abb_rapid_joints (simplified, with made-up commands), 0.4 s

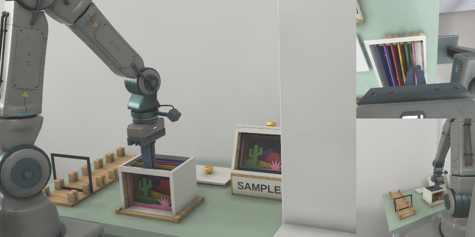R joints 30 6 5 133 -1 41 65, 361 -140 983, 0 0 -100, -100 -1 0, 6. Torso joints 521. Base. Camera -742 -831 1420, 85 46 -23, 46 -88 -7
MoveAbsJ [30.1,5.5,5.4,133.4,-0.8,41.2,65.5], v10, fine, tool0;
g_MoveTo 5.5;
Set_torso [520.7];
Set_base [0.0,0.0,0.0];

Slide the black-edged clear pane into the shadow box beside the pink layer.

MoveAbsJ [29.8,2.6,5.4,131.7,-0.4,45.8,65.5], v80, fine, tool0;
g_MoveTo 7.7;
Set_base [-0.2,0.0,0.0];
